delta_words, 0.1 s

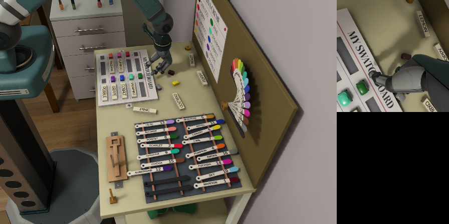R -49 794 913, -53 79 -31, 69 61 40, 0, tips 63 42 114, 21 45 119, 5 40 64. Base. Camera 1633, 1 75 67, 100 -2 0

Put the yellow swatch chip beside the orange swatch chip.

R right 41 near 31 cw 5t501500500i500500500 B500500500
